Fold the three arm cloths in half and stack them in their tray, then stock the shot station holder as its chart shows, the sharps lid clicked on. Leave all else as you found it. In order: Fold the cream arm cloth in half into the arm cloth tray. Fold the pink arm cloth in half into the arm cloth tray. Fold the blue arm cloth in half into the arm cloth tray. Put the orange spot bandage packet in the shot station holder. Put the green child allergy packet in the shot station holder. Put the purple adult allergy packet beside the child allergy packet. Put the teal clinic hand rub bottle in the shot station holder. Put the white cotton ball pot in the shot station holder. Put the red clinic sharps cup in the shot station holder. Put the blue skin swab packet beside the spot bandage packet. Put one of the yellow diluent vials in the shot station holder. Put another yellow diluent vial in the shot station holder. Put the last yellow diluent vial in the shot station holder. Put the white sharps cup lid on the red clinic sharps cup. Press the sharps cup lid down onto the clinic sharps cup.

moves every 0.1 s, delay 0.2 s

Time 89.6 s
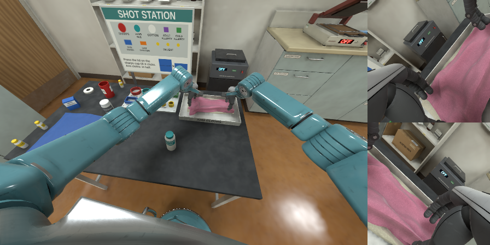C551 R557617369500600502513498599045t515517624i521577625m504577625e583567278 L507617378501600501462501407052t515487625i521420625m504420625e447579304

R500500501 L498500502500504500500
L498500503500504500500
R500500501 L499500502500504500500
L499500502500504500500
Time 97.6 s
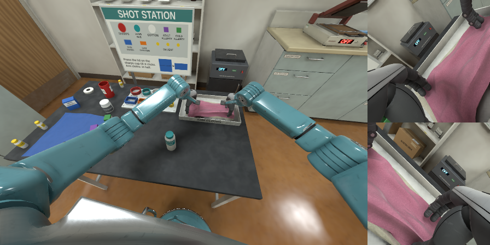C551 R556621362500600502513498599050t515514624i521579625m504581626e588572273 L505621370501600502460502408071t515497624i521410625m504411626e441586300

R501485496t500502500i500498500m500497500 L504486494499495500500t500486500i500509500m500504499
R502487495499500500500t500507500i500495500 L506487493499494500500t500496500i500504500m500504500
R502488496t500502500i500498500m500498500 L506488492499493500500t500496500i500507500m500507500
R501488495499500500500t500505500i500495500m500495500 L505489492499493501500t500497500i500505500m500510500
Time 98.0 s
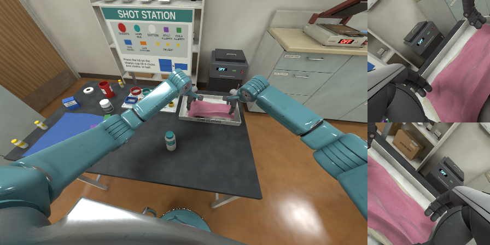C551 R556614361500600502513498599053t515513624i521581625m504581626e590570273 L507614368501600501465501406058t515488624i521416625m504414625e442584301

R501488495499500500500t500507499i500495499m500496499 L505489492499494501500t500494500i500507500m500506500
R502490496t500501500i500498500m500498500 L505490493499495500500t500496500i500505500m500505500
R501492497t500504500i500496500m500495500 L504492494500495500500t500497500i500505500m500504500
R500495498 L503494497500496500500t500497500i500505500m500504500
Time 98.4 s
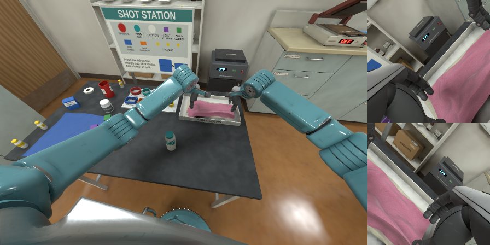C551 R557609359500600500513500599040t515520624i521575625m504576625e592568273 L509610365500600500473500404045t515483624i521423625m504423625e445583301

R500497498i500498500m500499500 L502497498t500496500i500504500m500504500
Rt501514497i500492498m500496498 L501499499t500496500
R500499500t500502500i500498500m500498500 Lt500495499i500504499
Rt500509498i500494499m500495499 Lt501487497i500510498m500504499
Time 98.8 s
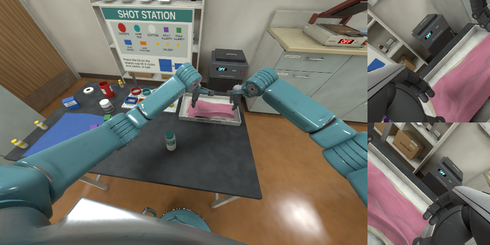C551 R557607358500600500513500599034t515523624i521572625m504573625e593567272 L510607364500600500478500402036t515480624i521428625m504428625e447583301

Rt499494501i500503501m500501501 Lt500499500i500501500m500500501
Lt499503501i500496501
R500501500
R500502499 L501501499
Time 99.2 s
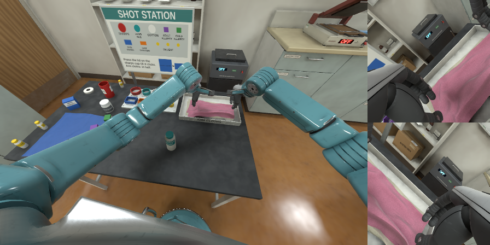C551 R557607358500600500513500599026t515527623i521568625m504570625e593567272 L510607364500600500478500403026t516473623i521433625m504430625e447583301

R500503499499499500500 L502503498
R500504498499498500500 L504506497m500500499
R500506497500498500500 L506508497
R501509496500498500500 L507509496
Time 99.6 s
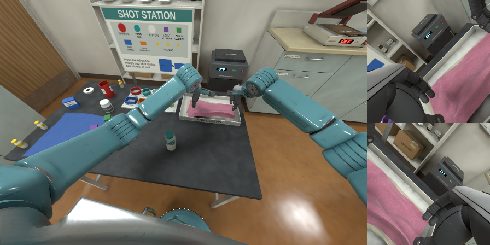C551 R557608358500600499513501599032t515523624i521570625m504571625e593567272 L510608363500600500478500403033t515477624i521429625m504429626e447583301

R501510496500497500500 L508510495
R501510496500497500500 L508511494
R500511496500497500500 L507512495500500501500
R500512497e503502496 L505513496
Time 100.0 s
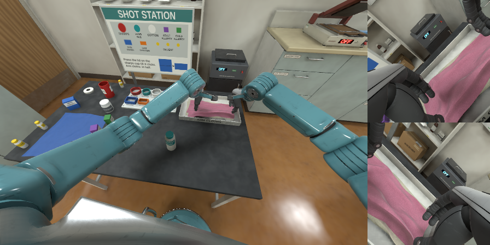C551 R557611357500600499509501600032t515523624i521571625m504571625e594569271 L513612361500600500478500403033t515477624i521429625m504429625e448585300

R500513498500499500500 L503514498
R501514499 L501514499
R500514500 L501513500
R500511500 L501511500
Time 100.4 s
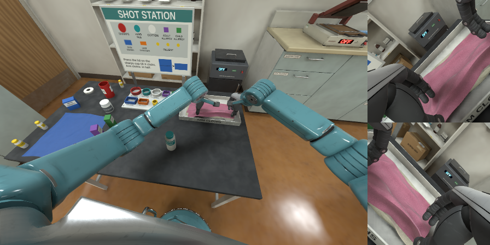C551 R557617355500600500506500600032t515523624i521571625m504571625e595570269 L515618360499600500478499402033t515477624i521429625m504429625e450587298

R500508500 L500509500
R500505500 L500506500
R500503500 L500503500
hold
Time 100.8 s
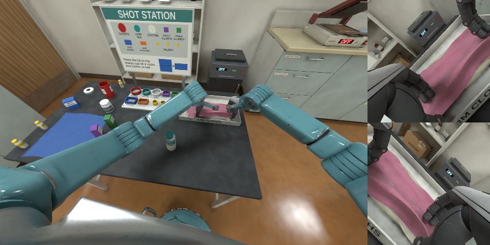C551 R557621355500600499506501600032t515523624i521571625m504571625e594572269 L516622360499600500478499403033t515477624i521429625m504429625e450588297

hold
R500500500
hold
Rt500503500i500498500m500497500 Lt500498500i500503500m500502500
Rt500505500i500496500m500495500 Lt500495500i500505500m500504500
Ri500496500m500495500 Li500505500
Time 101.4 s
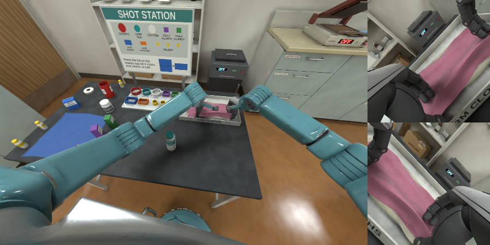C551 R557622355500600500506500600032t515523624i521571625m504571625e594573269 L516623360500600500478500403033t515477624i521429625m504429625e450588296

Rt500504500i500496500m500495500 Lt500496500i500505500m500504500
Rt500503500i500496500m500495500 Lt500496500i500505500m500504500
Rt500503500i500495500m500495500 Li500505500m500504500
Rt500503500i500495500m500495500 Lt500496500i500505500m500504500
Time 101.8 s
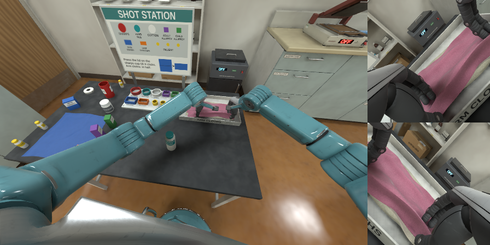C551 R557622355500600500506500600022t515528624i521566625m504566625e594573269 L516623360500600500478500403023t515472624i521435625m504433625e450588296

Rt500503500i500495500m500495500 Lt500496500i500505500m500504500
Rt500503500i500495500m500494500 Lt500496500i500506500m500504500
Rt500504500i500495500m500494500 Lt500496500i500506500m500504500
Rt500504500i500495500m500494500 Lt500496500i500506500m500504500
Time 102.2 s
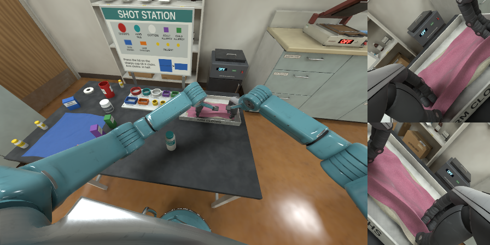C551 R557622355500600500506500600014t515531624i521561625m504560626e594573269 L516623360500600500478500403014t515468624i521440626m504438625e450588296

Rt500504500i500495500m500494500 Lt500496500i500506499m500504500
Rt500504501i500495500m500494500 Lt500496500i500507499m500504500
Rt500504500i500494499m500495499 Lt500495500i500506499m500504500
Rt500506500i500493499m500496499 Lt500494500m500505500
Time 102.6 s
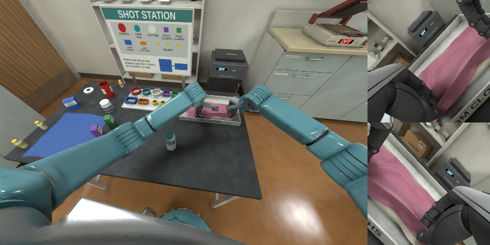C551 R557622355500600500506500600001t515536624i521554626m504552626e594573269 L516623360500600500478500403003t515463624i521448626m504443625e450588296

Ri500496499m500498499 Lt500493499m500505500
Rt501518494i498489496m501493497 Lt500496499i499502499m500505500
Rt503531486i497481491m501488493 Lm500505500
Rt505540479i497475487m501484491 Lt501482494i498511496m500504498
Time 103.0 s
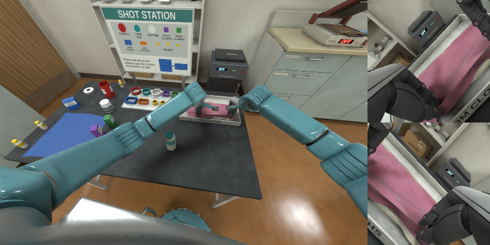C551 R557622355500600500506500600000t515536626i522552626m504550627e594573269 L516623360500600500478500403000t515463626i522450626m504448625e450588296

Rt505540480 Lt503468487i497519491m501507495
Lt505459480i497525487m501510493
Li496526486
hold
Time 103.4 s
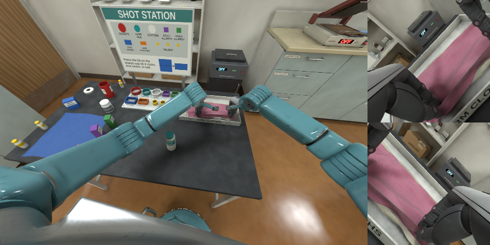C551 R557622355500600500506500600000t515537626i521550626m505550627e594573269 L516623360500600500478500403000t515463626i521450626m504451625e450588296

hold
R500499500 L500499500
R500497501501500500500 L500497501501499500500
R500494501 L500494501502499499500
R500492501502500500500 L500492501502500499500
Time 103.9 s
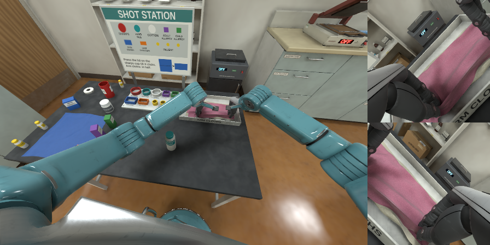C551 R557621355500600500506500600000t515537626i521550626m505550627e594573269 L516622360500600500478500402000t514462626i522451625m506452625e450588297

R500490502503500500500 L499490502503500499500
R501487503503500500500 L500488504503500499500
R501485505504500500500 L500486506504500499500
R501485507504500500500 L501485507504500499500
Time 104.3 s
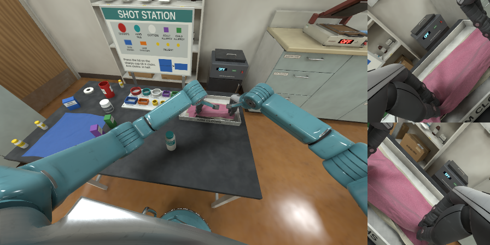C551 R557618356500600503506497600000t515537626i521550626m505550627e595572268 L516619361501600504478504402000t514462626i522451625m506452625e449588297

R501486509504500500500 L501486509504500499500e499493506
R502486510504500500500 L501486511504500499500
R502487511505500500500 L501486512505500499500
R502486512505500500500 L502486511505500499500
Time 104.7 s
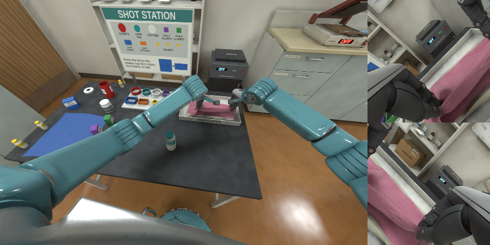C551 R558612360500600509506491599000t515537626i521550626m505550627e595570269 L516612364502600509479509403000t514462626i522451625m506452625e449586298

R502486512505500500500 L502486511504500499500
R501486511505500500500 L501487512504500499500
R501487510504500499500 L501487511504500499500
R501486509504500499500 L501485509505500499500
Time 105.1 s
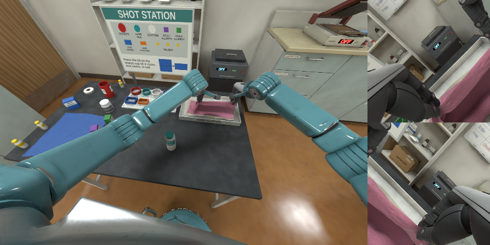C551 R559606365500599516506484599000t515537626i521550626m505550627e595569270 L517607369504599515479516404000t514462626i522451625m506452625e450583300

R501485506504500500500 L501484506504500499500
R501484503504500500500e504493500 L500485503504500500500
R500484500503500500500 L500485500503500500500
R500486498503500500500 L499486498503500499500
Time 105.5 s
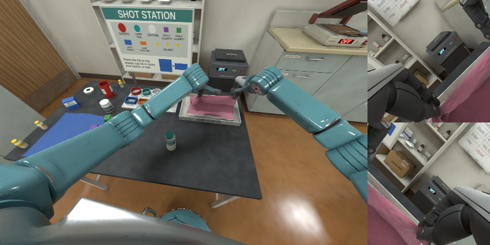C551 R559601368501598521506479598000t515537626i521550626m505550627e594567271 L517601373505598521479521405000t514462626i522451625m506452625e450581302

R500489498 L499488498
R500491498501500500500 L500491498502500500500
R500493499501500500500 L500493499
R500496499 L500496499
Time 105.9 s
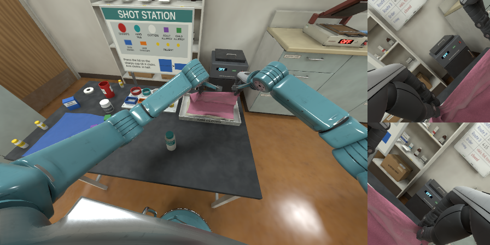C551 R559594368501597525506475597000t515537626i521550626m505550627e596565271 L517595372506597525479525406000t514462626i522451625m506452625e450580302

R500498500
hold
L500500500
hold
hold
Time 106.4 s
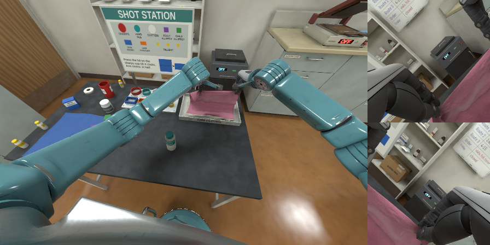C551 R559593368501597526506474596000t515537626i521550626m505550627e596564271 L517593372506596526479526406000t514462626i522451625m506452625e450580303

R500499499 L500499499
R500497497 L500497497
R500493494 L499493495
R499490492 L498490493
R499487490500500499500 L498487490
R499485489 L499486488
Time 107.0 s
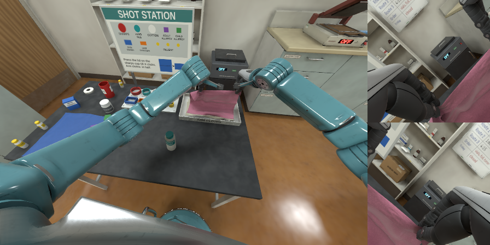C551 R559591366501597526506474596000t515537626i521550626m505550627e597564270 L517591371506596526479526406000t514462626i522451625m506452625e450580303

R499486489 L499486489
R499489490 L499488491e498496503
R499492493 L499492494
R499495496 L499495496
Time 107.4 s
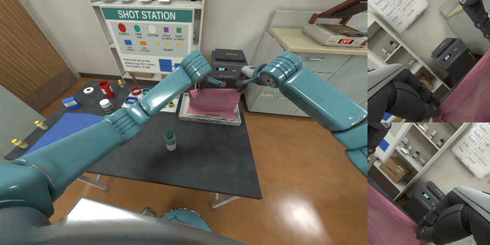C551 R558585361502597526506474596000t515537626i521550626m505550627e600562269 L516586366506596526479526406000t514462626i522451625m506452625e449579303

hold
R500499500
hold
hold
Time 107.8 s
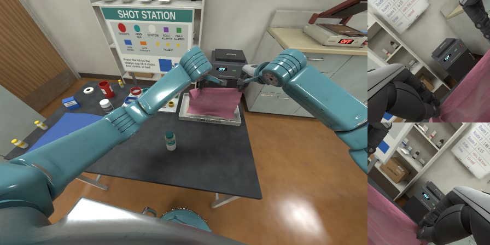C551 R558583360502597526506474596000t515537626i521550626m505550627e601562269 L516584365506596526479526406000t514462626i522451625m506452625e449578304

hold
R500499500 L500499500
R500494499501500500500e497501498 L500494500e504498496
R500486499e492500497 L500485499e509493490
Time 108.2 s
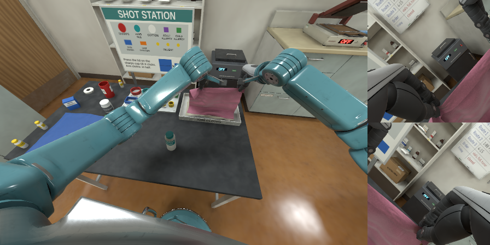C551 R558583360502597526506474596000t515537626i521550626m505550627e601562269 L516584365506597526479526406000t514462626i522451625m506452625e449578304

R500478499e488495496 L500477498e511487487
R500473499e486490497 L500473499e511482488
R500473500e487487498 L500473500e510480489
R500477500e489486497 L500478500e507480490
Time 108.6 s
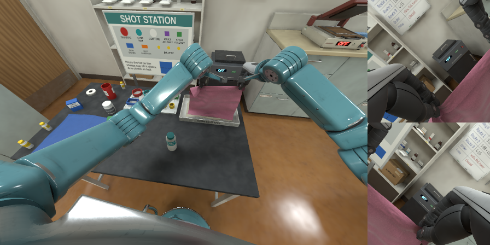C551 R563577366502596527506473596000t515537626i521550626m505550627e602562274 L521578371506596526478526406000t514462626i522451625m506452625e456577307

R501479500e490485497 L500479500e505480491
R500480500e490486497 L500480500e506480491
R500481501e490486497 L500481501e506481491
R500482501e489486497 L500482501e506482491
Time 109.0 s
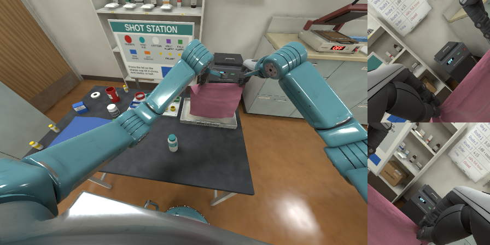C551 R564578367502596526506473596000t515537626i521550626m505550627e599567274 L522579372506597526479526406000t514462626i522451625m506452625e461579304

R500484500e488488497 L500483500e507483490
R500489500e488492496 L500489500e506486489
Re490499497 L500496501e506494491
R501501501 L500501501
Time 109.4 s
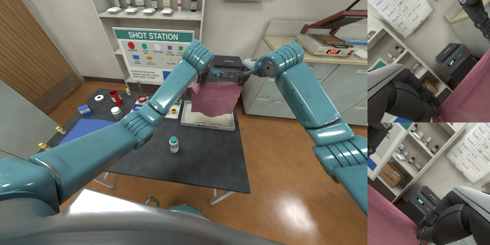C551 R564572369502596526507474596000t515537626i521550626m505550627e593563275 L522573374506597525478526406000t514462626i522451625m506452625e463573303

hold
hold
R500498499500500500500
hold
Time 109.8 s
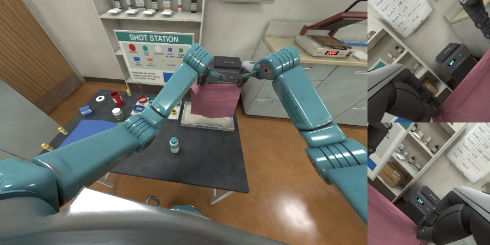C551 R564581374502596526506474596000t515537626i521550626m505550627e591571279 L522581379505597525479526406000t514462626i522451625m506452625e465579304

R500499500
hold
hold
hold
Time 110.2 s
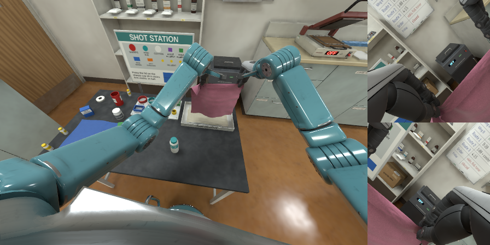C551 R563580374502596526506474596000t515537626i521550626m505550627e592571279 L522581379506597526479526406000t514462626i522451625m506452625e465579304

hold
hold
hold
hold
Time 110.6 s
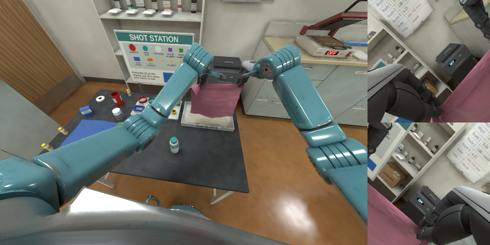C551 R563580374502596526506474596000t515537626i521550626m505550627e592571279 L522581379506597526479526406000t514462626i522451625m506452625e465579305

hold
hold
hold
hold
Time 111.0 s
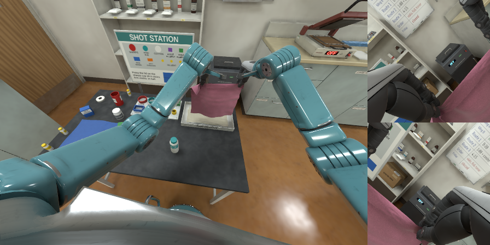C551 R563580374502596526506474596000t515537626i521550626m505550627e592571279 L522581379506597526479526406000t514462626i522451625m506452625e465579305

hold
hold
hold
hold
hold
